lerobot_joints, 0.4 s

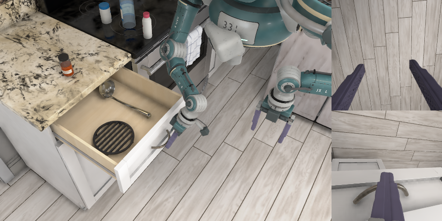R joints 29 11 -70 74 6 -83 152, 335 -108 53, 32 -28 -90, 95 8 31, 0. L joints 61 64 -80 137 70 -88 72, 225 200 237, 0 0 -100, 0 100 0, 80. Torso joints 682. Camera 883 273 999, -54 -39 -75, -57 82 -1
{"right_j1.pos": 28.5, "right_j2.pos": 10.5, "right_j3.pos": -70.1, "right_j4.pos": 74.0, "right_j5.pos": 6.0, "right_j6.pos": -82.6, "right_j7.pos": 152.0, "right_grip.pos": 0, "left_j1.pos": 61.4, "left_j2.pos": 64.1, "left_j3.pos": -80.1, "left_j4.pos": 137.1, "left_j5.pos": 70.1, "left_j6.pos": -88.1, "left_j7.pos": 72.3, "left_grip.pos": 100, "t1.pos": 681.6}

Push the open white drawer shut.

{"right_j1.pos": 28.9, "right_j2.pos": 22.8, "right_j3.pos": -69.2, "right_j4.pos": 77.8, "right_j5.pos": 10.3, "right_j6.pos": -83.3, "right_j7.pos": 147.3, "right_grip.pos": 0, "left_j1.pos": 61.4, "left_j2.pos": 63.9, "left_j3.pos": -80.1, "left_j4.pos": 137.1, "left_j5.pos": 69.9, "left_j6.pos": -88.2, "left_j7.pos": 72.5, "left_grip.pos": 100, "t1.pos": 681.9}
